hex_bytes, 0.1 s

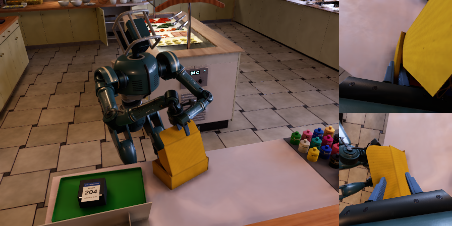R 55 759 1141, 27 94 20, 60 0 -80, 52. L 134 978 1225, 40 73 -54, -80 0 -60, 9. Base. Camera 1790, -1 50 87, 100 2 0

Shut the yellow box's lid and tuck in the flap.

7DD7C78628008008008558037FB803800800800FFF800800800
